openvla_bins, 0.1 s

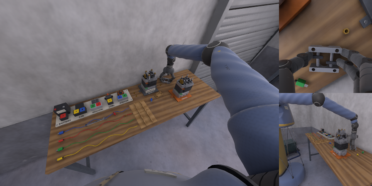R 300 -142 1167, 1 67 74, -96 -21 20, 67, tips 0 -45 176, 15 48 178, -15 41 178. Base. Head -4 47. Camera 799, 0 -67 -74

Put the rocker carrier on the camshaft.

129 120 118 128 133 133 87 128 128 128 128 128 128 128 128 128 128 128 128 128 128
